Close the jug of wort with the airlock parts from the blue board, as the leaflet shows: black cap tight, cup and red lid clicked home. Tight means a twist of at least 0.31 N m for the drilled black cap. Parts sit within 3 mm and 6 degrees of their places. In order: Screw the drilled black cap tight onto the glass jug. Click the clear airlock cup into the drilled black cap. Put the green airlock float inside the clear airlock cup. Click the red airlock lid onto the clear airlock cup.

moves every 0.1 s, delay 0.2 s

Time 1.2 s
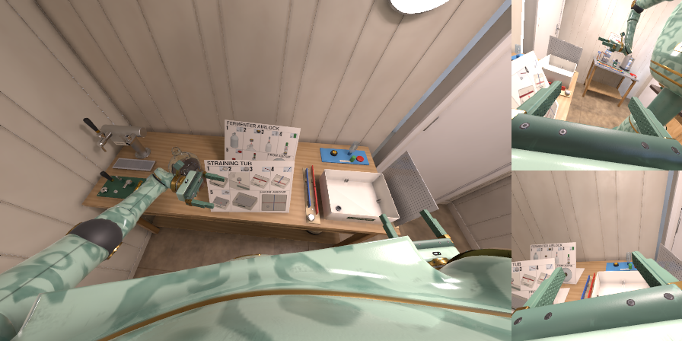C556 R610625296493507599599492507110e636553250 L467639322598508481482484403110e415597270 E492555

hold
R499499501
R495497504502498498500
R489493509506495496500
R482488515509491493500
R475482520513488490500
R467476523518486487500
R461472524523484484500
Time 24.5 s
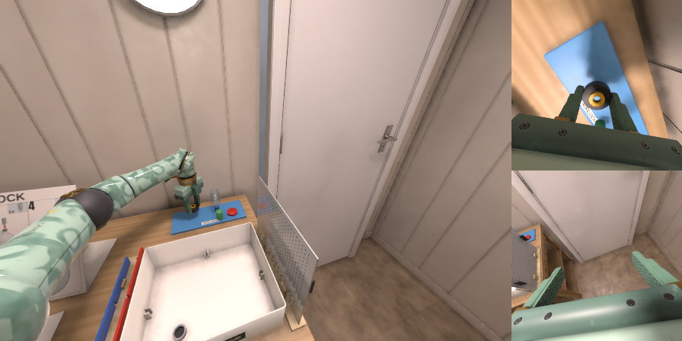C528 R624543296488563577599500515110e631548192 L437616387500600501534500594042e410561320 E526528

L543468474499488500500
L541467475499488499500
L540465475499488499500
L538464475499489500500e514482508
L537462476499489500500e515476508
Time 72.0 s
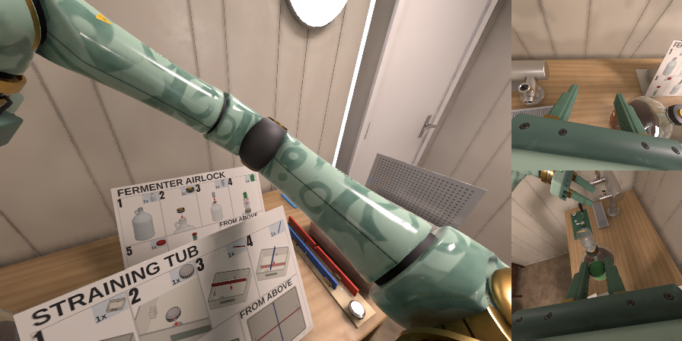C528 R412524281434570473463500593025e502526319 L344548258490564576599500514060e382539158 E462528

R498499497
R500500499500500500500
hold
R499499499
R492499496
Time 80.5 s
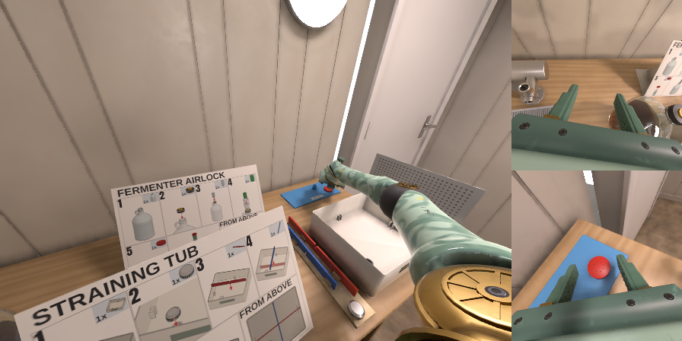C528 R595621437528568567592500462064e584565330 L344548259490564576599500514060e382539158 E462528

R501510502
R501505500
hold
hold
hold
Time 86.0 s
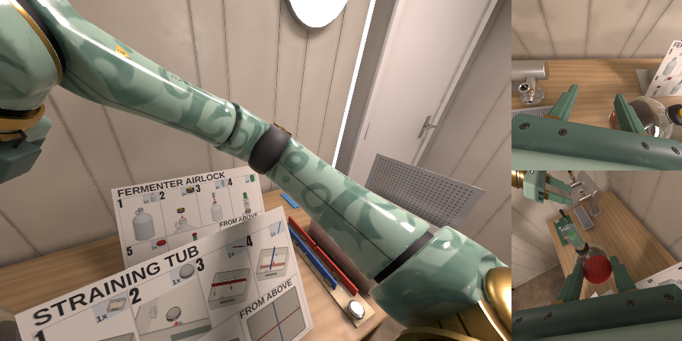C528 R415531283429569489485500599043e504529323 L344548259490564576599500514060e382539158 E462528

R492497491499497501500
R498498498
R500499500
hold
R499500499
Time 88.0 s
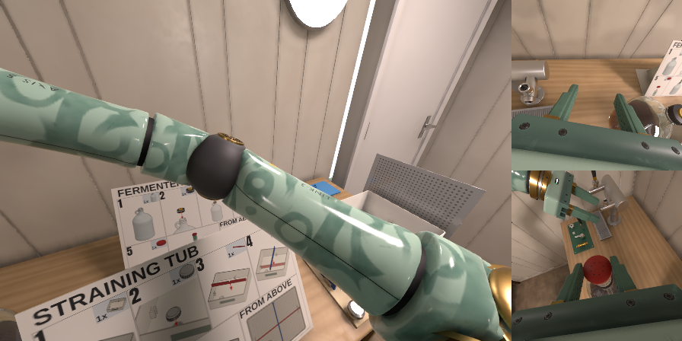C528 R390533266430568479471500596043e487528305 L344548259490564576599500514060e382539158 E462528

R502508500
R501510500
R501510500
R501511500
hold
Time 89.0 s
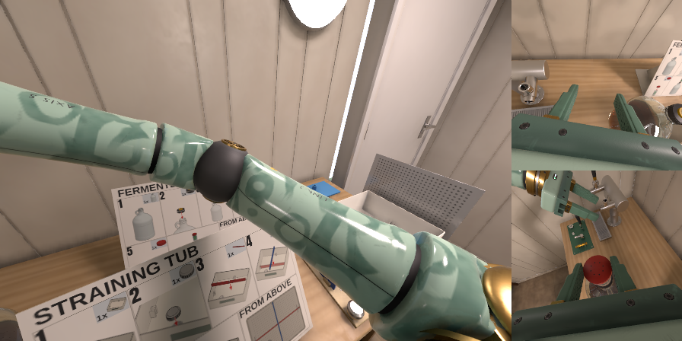C528 R390536267429567479471499596043e488532307 L343548259490564576599500514060e382540159 E462528

R500506500
R500505500500500498519
hold
hold
hold
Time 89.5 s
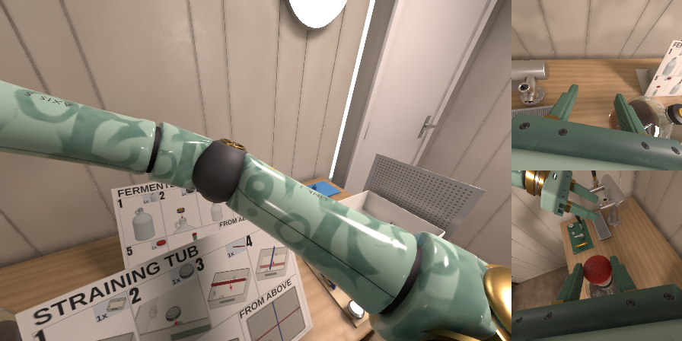C528 R390536267429567479471500596045e488531307 L343548259490564576599500514060e382540158 E462528

R503497499
R508492502
R515486505
R526480511500501500500
R535480517500502500500
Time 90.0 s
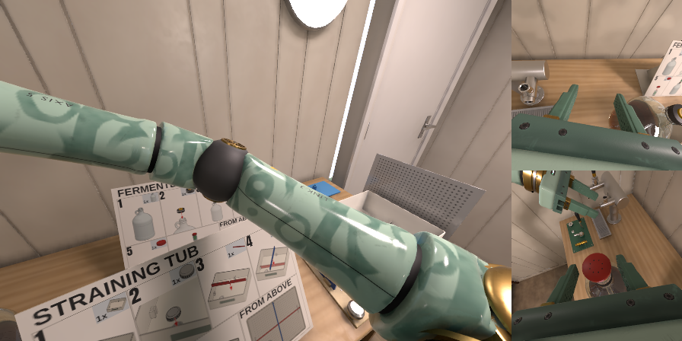C528 R391536267430568479471500596062e489531308 L344548259490564576599500514060e382539158 E462528

R538489526500505500500
R539502533500508499500
R539510538500510499500
R538513538500510499500
R537514538500510499500e537514526
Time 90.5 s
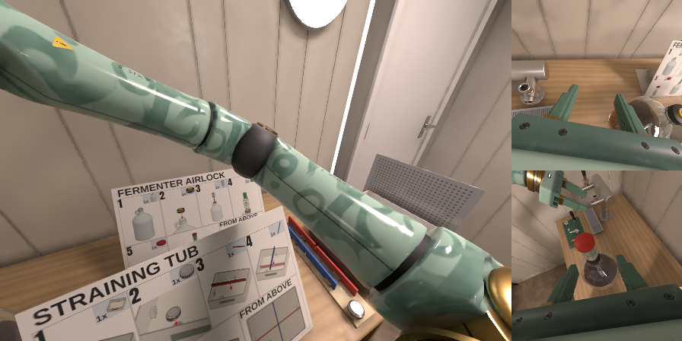C528 R409530278428568484478500598062e502528321 L344548259490564576599500514060e382539158 E462528

R537514538500511499500e538515523
R538514539500511499500
R538514538500510499500
R537514537500510499500
R534513535500510500500
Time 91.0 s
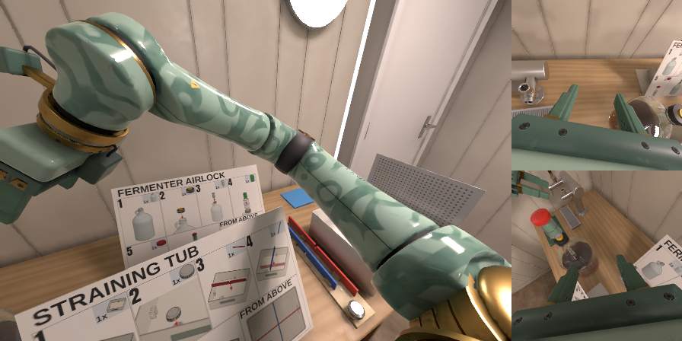C528 R428537298427568498497500600062e522535334 L343548259490564576599500513060e382539158 E462528

R526510526500507500500
R517506517500505499500
R508503508
R503501503
hold
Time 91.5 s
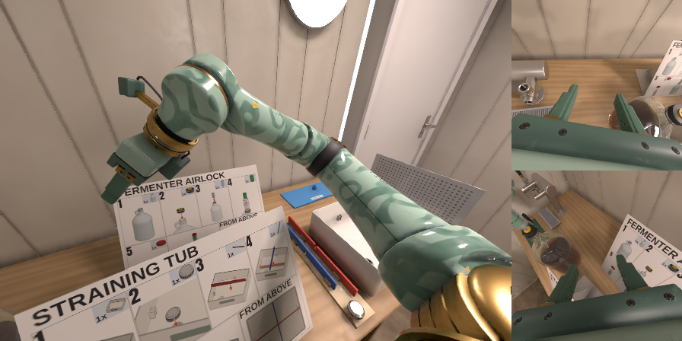C528 R443543314427568508512500599062e540540339 L343548259490564576599500514060e382539158 E462528

hold
hold
hold
hold
hold
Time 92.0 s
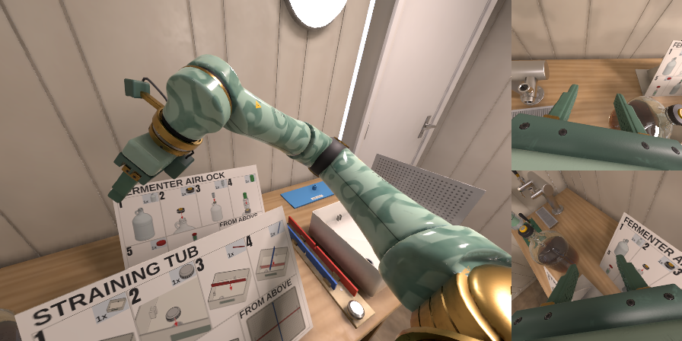C528 R444543315428568509513500599062e541540339 L343548259490564576599500514060e382539158 E462528

hold
hold
hold
hold
hold
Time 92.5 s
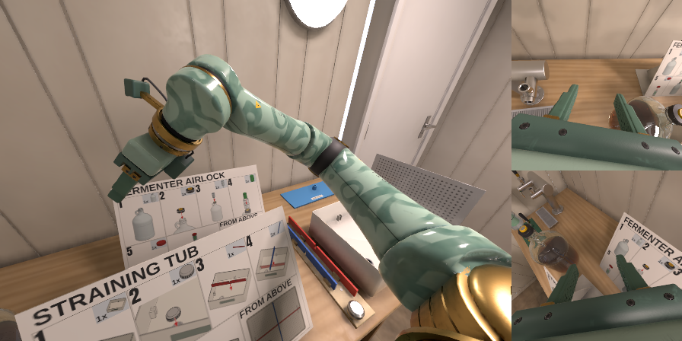C528 R444543315428568509513500599062e541540339 L343548259490564576599500514060e382539158 E462528

hold
hold
hold
hold
hold
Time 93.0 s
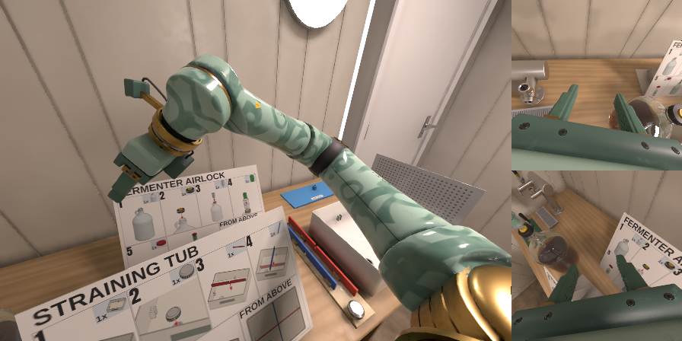C528 R444544315428568509513500599062e541540339 L343548259490564576599500514060e382539158 E462528

done
